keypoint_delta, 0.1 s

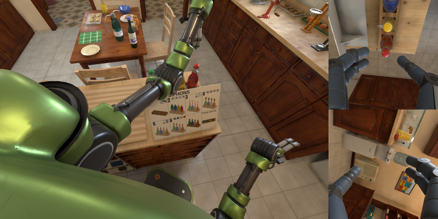R 605 636 163, 94 24 25, 12 -91 41, 80, tips 0 -49 145, 12 47 146, -12 48 146. L 148 384 653, 1 100 -8, -15 8 99, 50, tips 0 34 146, 12 -33 147, -12 -33 146. Base. Camera 786, 0 85 53, 100 0 0

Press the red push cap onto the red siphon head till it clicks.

done
